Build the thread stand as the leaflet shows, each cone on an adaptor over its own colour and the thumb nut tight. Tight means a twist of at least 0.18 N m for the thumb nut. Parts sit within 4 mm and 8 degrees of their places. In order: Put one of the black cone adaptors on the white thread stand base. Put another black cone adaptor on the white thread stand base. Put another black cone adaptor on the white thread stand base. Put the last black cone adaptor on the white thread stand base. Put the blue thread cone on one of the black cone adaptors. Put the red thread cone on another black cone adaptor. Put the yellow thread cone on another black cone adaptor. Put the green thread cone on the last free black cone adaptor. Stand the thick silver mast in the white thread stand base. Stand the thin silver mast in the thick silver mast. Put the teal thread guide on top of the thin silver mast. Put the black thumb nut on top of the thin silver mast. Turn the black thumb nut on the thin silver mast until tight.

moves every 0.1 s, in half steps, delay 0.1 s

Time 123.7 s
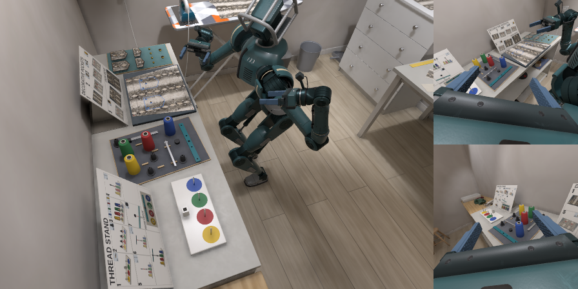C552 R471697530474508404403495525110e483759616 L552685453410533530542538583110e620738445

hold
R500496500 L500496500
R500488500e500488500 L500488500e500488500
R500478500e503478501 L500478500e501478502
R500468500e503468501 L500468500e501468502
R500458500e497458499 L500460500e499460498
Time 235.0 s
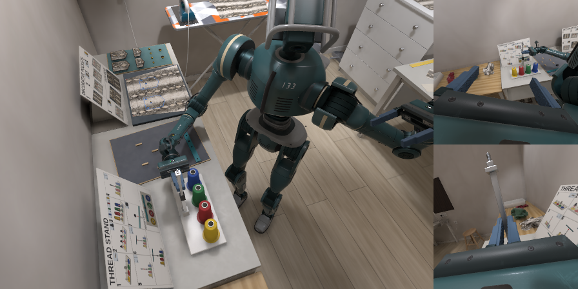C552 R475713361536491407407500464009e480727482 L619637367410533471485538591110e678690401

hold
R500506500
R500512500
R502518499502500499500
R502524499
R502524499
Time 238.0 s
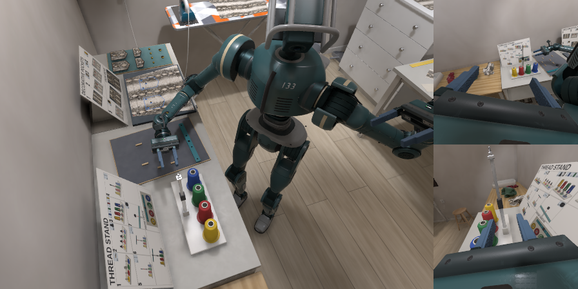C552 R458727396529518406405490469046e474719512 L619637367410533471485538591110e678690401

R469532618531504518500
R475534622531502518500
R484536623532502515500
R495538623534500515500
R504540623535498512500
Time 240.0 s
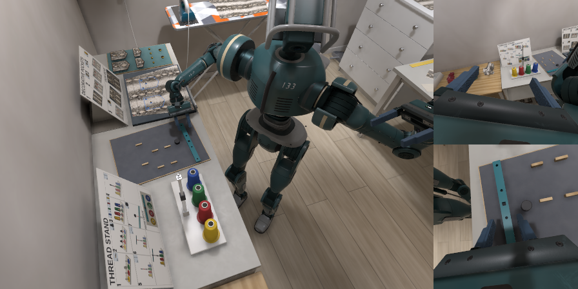C552 R463759473523585452410500456046e501698552 L619637367410533471485538591110e678690401

R512544476
R515552473500502500500
R513540478
R506522487
R502508495
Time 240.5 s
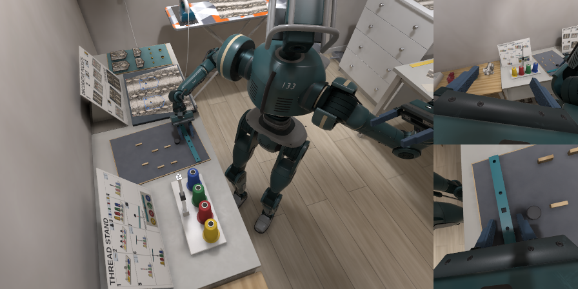C552 R467770467523585452410501457046e501703548 L619637367410533471485538591110e678690401

hold
hold
R500500500500500500460
R500500500500500500460
R500500500500500500460
R500500500500500500465
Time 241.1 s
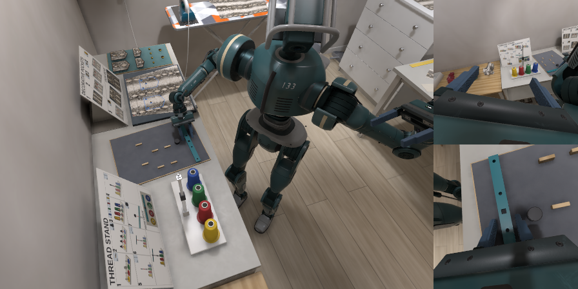C552 R467770467523585452410500457035e501704548 L619637367410533471485538591110e678690401

hold
hold
hold
hold
Re517516493
Re539540478
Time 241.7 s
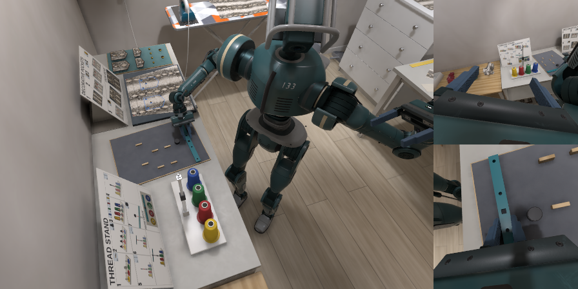C552 R467770467523584452410500457023e502706547 L619637367410533471485538591110e678690401

R500500500e549552467
Re551554460
Re549552455
Re545550450
Re542546444
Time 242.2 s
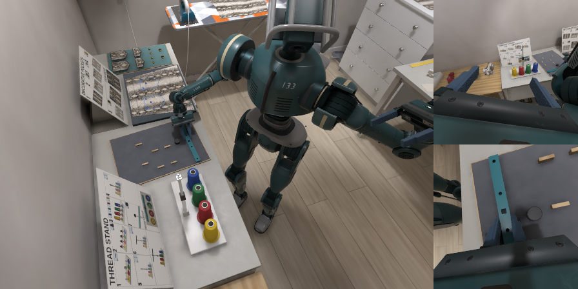C552 R467770467523584452410500457023e515720536 L619637367410533471485538591110e678690401

Re539542441
Re527530455
hold
hold
R500490500
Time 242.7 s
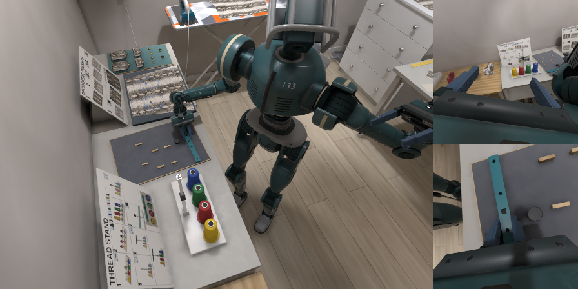C552 R467770466523584452410500457023e521726526 L619637367410533471485538591110e678690401

R500476500
R500450496500502500500
R499426487e474490517
R497406475503500501500e448480531
R496396463503500501500e416462544
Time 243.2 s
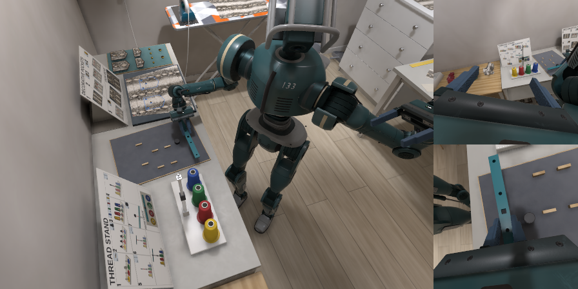C552 R466754463522585453409500458023e514723531 L619637367410533471485538591110e678690401

R497398449503500501500e400460529
R499402438502500499500e385460509
R499406427502502499500e381468483
R499412421503502501500e376460465
R498416415501502502500e372446454
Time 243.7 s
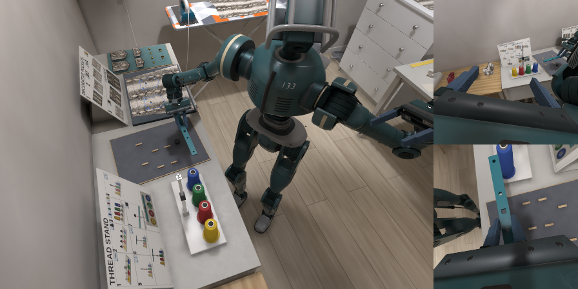C552 R466730448521587455409501459023e489715533 L619637367410533471485538591110e678691401

R499422412e376432448
R502434418498502501500e390418451
R504444428498504501500e417426447
R503450432
R507450424
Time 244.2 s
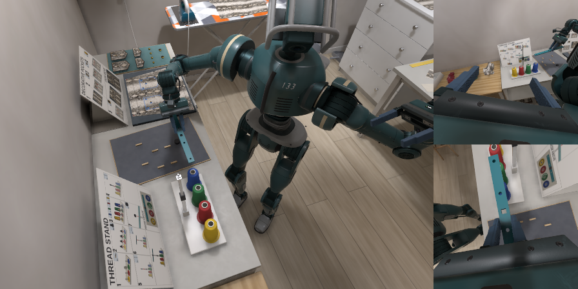C552 R466711426519588456408500461023e458696520 L619637367410533471485538591110e678690401

R509448415498502501500
R510444406498502501500
R516442399497502499500e479484371
R521444395496502500500e484470379
R525446395494502500500e494464386
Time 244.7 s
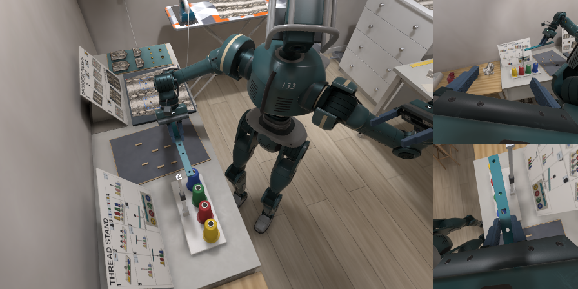C552 R470697400519587455408501462023e449694487 L619637367410533471485538591110e678690401

R528452398493502498500e500458401
R528458403495504498500e508460411
R522470425495502498500
R514484449495502498500
R507494474
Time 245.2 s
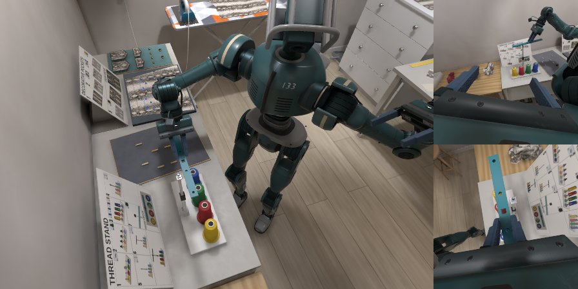C552 R476686376519585452407500463023e449684461 L619637367410533471485538591110e678690401

R503498492497500499500
hold
hold
R493502492
R484504483
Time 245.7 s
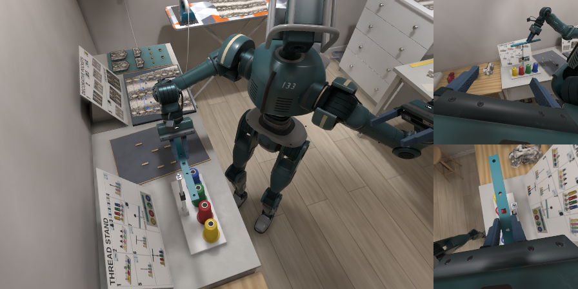C552 R477686374520585450407500464023e450684458 L619637367410533471485538591110e678690401

R481508473
R480514471499498498500
R486520480
R493524492
R497522497
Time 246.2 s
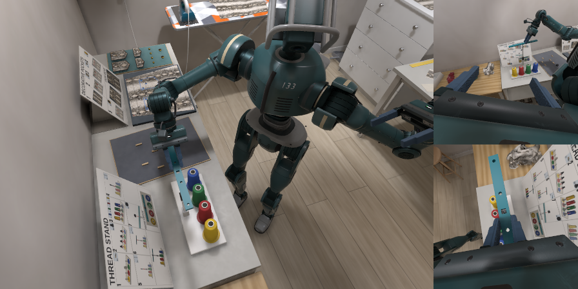C552 R472690368521584451407501463023e451684456 L619637367410533471485538591110e678690401

R500518500
R500518500
R500514500
R500510500
R500506500
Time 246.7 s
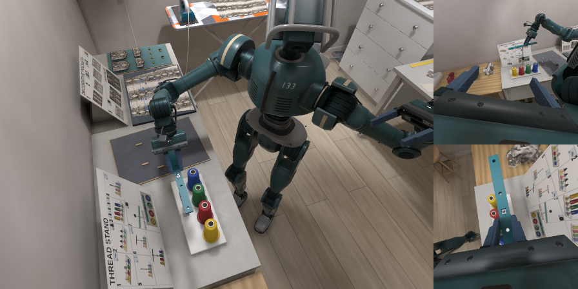C552 R472695368521584450407501463023e451687458 L619637367410533471485538591110e678690401

R500504500
hold
hold
R500502500500500500516
hold
hold
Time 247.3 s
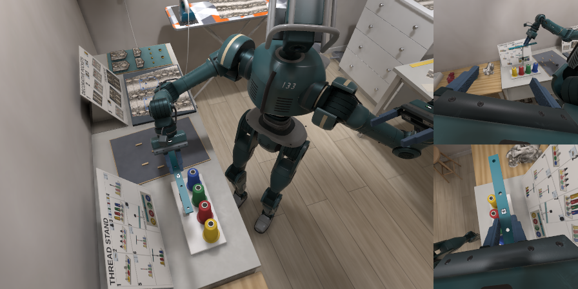C552 R472695368521584450407501463028e451687458 L619637367410533471485538591110e678690401

hold
hold
hold
R499490503
R497476510
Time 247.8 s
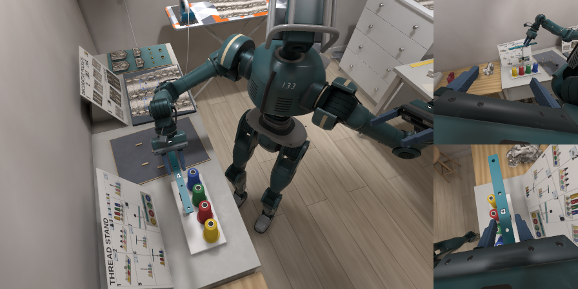C552 R472695368521584450407501463039e451687458 L619637367410533471485538591110e678690401

R489460526503506501500
R482450546508512503500
R473462573512518504500
R464486594516524502511e470472566
R462516605519528503500e466468598
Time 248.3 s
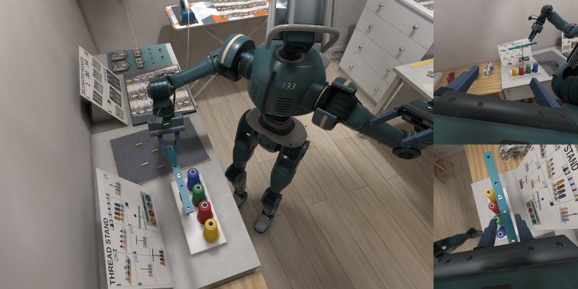C552 R467685381514588454404501473039e448682463 L619637367410533471485538591110e678690401

R464538611519530503500e474476609
R469552611520528501500e489494608
R474562607519526499500
R477570604519526499500
R479574603519526499500
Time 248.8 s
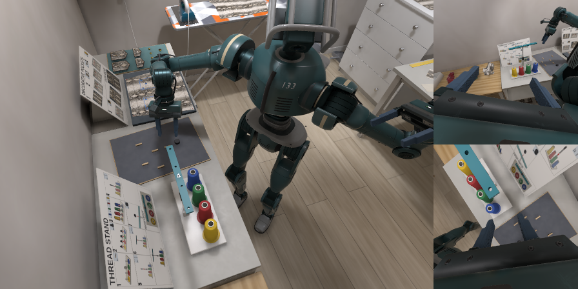C552 R459697411502595468400502500050e443678491 L619637367410533471485538591110e678690401

R483576599517526500500
R486580596517524500500
R489584591516524498500
R490586588516524496500
R492590583516524496500
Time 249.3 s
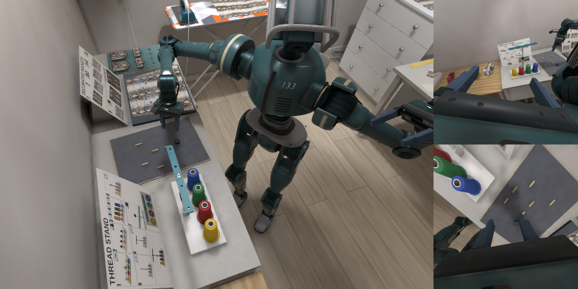C552 R454722440497599485404501527050e450669523 L619637367410533471485538591110e678690401

R494596578516522496500
R495602569514520497500
R497602557512520497500
R500594543509516496500
R499584530507512497500
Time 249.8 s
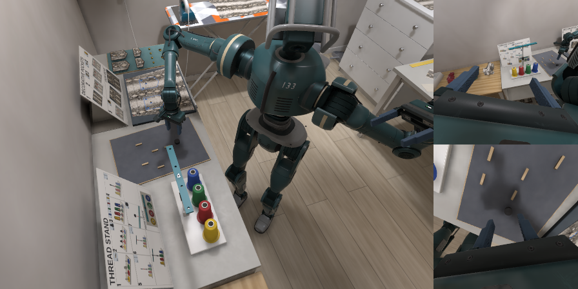C552 R454747457499600498410500544050e453665529 L619637367410533471485538591110e678690401

R498558516
R500532506
R501514502
R500504500500502500500
hold
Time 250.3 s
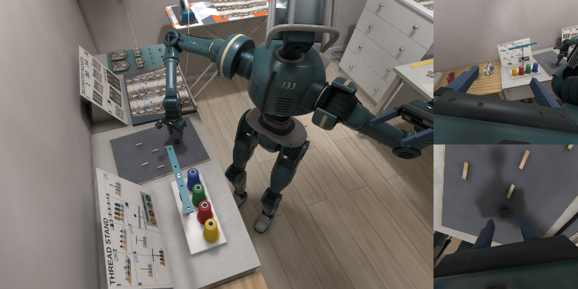C552 R454759460500600500412500547050e453670528 L619637367410533471485538591110e678690401

hold
hold
R502514499
R504530499500498500500
R503544497
R501552497
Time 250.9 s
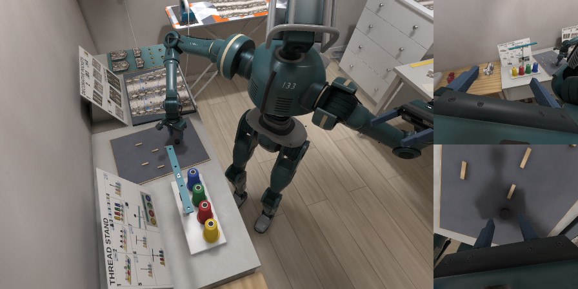C552 R454762460500600500412500548050e453672527 L619637367410533471485538591110e678690401

R502542499
R500522500500500500500
R500508500
hold
hold
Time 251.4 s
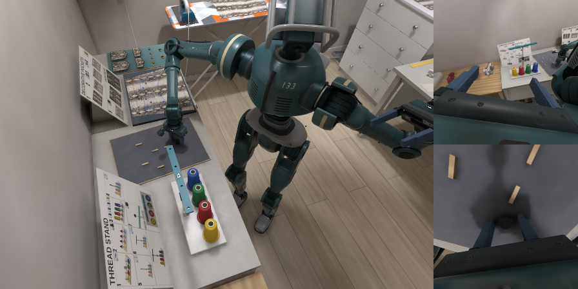C552 R454771460500600500412500547050e453678525 L619637367410533471485538591110e678690401

R501500502500500500460
R501500502500500500460
R500500500500500500460
R500500500500500500460
R500500500500500500467
hold
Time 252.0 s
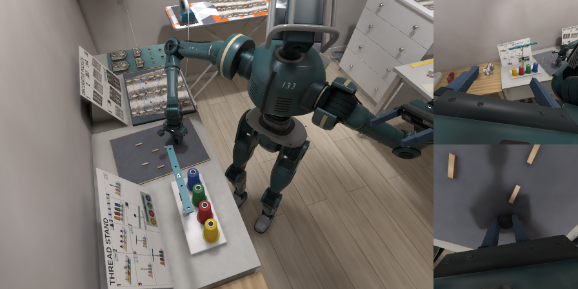C552 R455771460500600500412500547026e453678525 L619637367410533471485538591110e678690401

hold
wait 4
R499490498
R499474498
R498446494500494500500
R495420487500484500500
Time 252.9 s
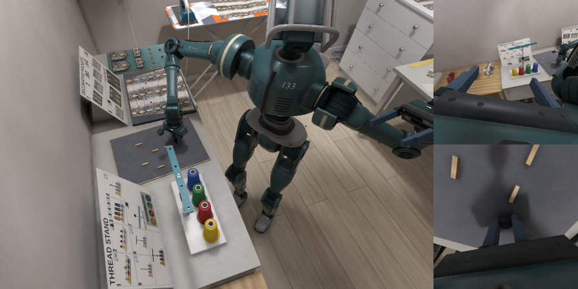C552 R454768460500600500412500547026e453676525 L619637367410533471485538591110e678690401

R494404479502472499500
R492400469502462499500
R490408463500454500500
R488418459500448500500
R489424455502448499500
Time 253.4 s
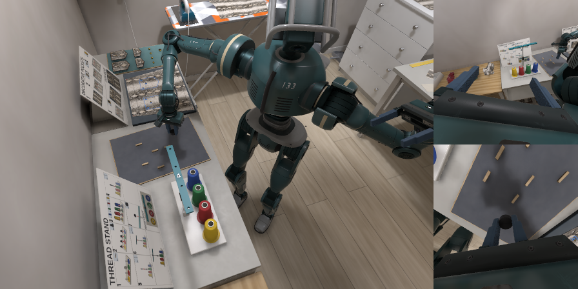C552 R452743453499600500402499520026e452669526 L619637367410533471485538591110e678690401

R489428451502448499500
R491434450500448500500
R493438449500450500500
R494440447502450499500
R496442446502448499500
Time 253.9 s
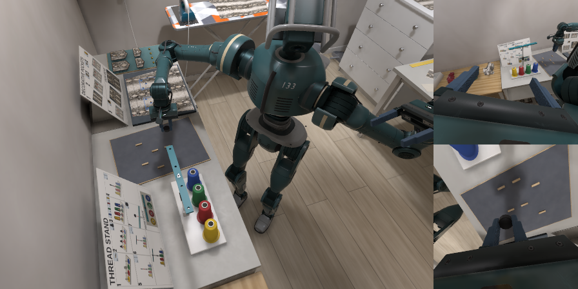C552 R449724439500600500405500470026e447676514 L619637367410533471485538591110e678690401

R498446445500448500500e482496432
R499450444500450500500e481476436
R501450444500450500500e483466436
R504452440498448501500e486464439
R506454439498448501500e490460437
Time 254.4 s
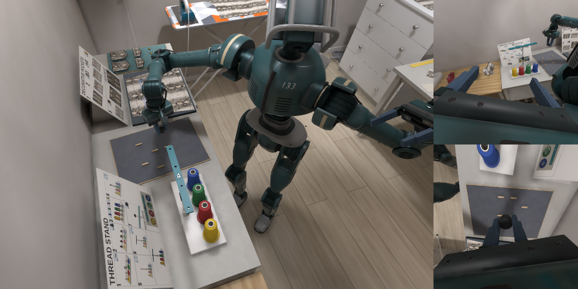C552 R449709424500600501431501428026e442674495 L619637367410533471485538591110e678690401

R507454441500448500500e493456440
R509456441500450500500e498456441
R511460440500450500500e501452442
R515462440500448500500e506450444 Le500502496
R517462440500448500500e509448447
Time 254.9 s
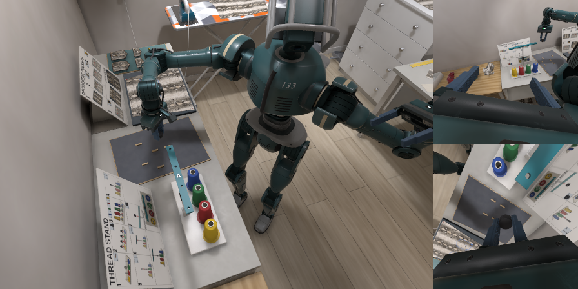C552 R451695405500600501478501402026e441659475 L619637367410533471485538591110e678691401

R517464440500448500500e514446447
R519466441500450500500e518448448
R521468440497450499500e520464447
R524470441499448498500e524470445
R525474443500448500500e527470444
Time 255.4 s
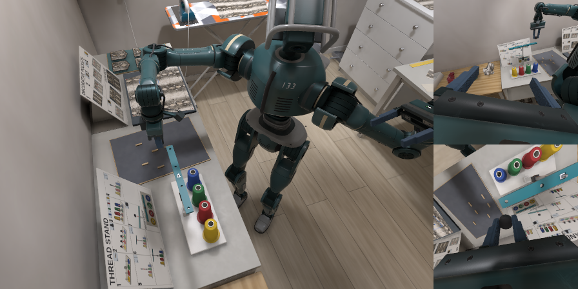C552 R456686390501600500523500403026e445648463 L619637367410533471485538591110e678690401

R527476442498448501500e530474445
R529480443498448501500
R530484445500448500500
R531486447500448500500
R529492450500450500500
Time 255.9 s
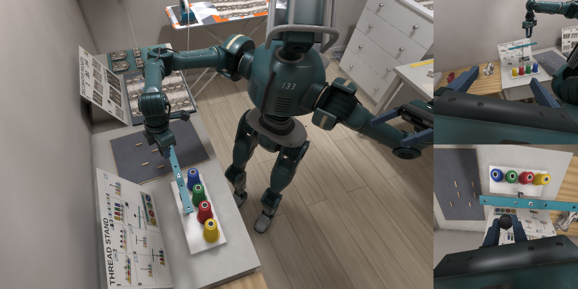C552 R463680374501600500567499426026e454643447 L619637367410533471485538591110e678691401

R531500453498450501500
R530508456498450501500
R526518464500454500500
R521526470500462500500
R512526480500476500500
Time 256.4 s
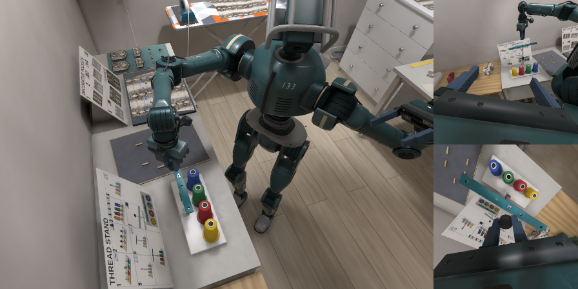C552 R471681362501600500594499465026e463643435 L619637367410533471485538591110e678691401

R507522491500488500500
hold
R500504500
hold
hold
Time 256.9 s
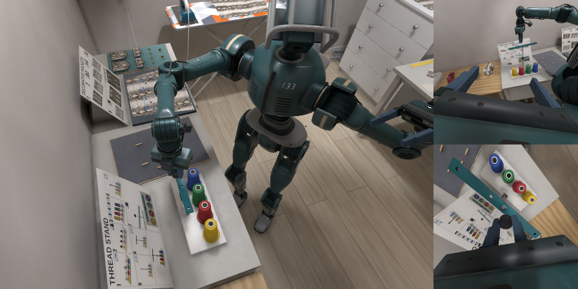C552 R473686359501600500597499477026e465645432 L619637367410533471485538591110e678691401

R500504506
R503508514498500501500
R505514517
R503518518
R503520512
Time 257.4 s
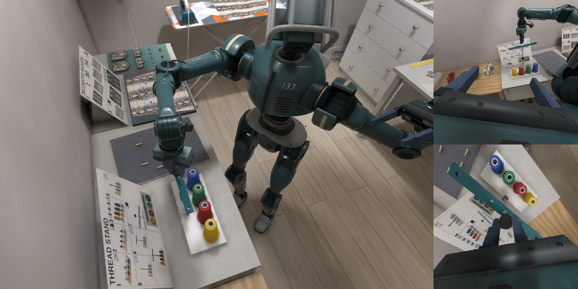C552 R474688362501600499597499477026e462646435 L619637367410533471485538591110e678691401

R501518504
R500514500
R499510498
R500508500
R500506500
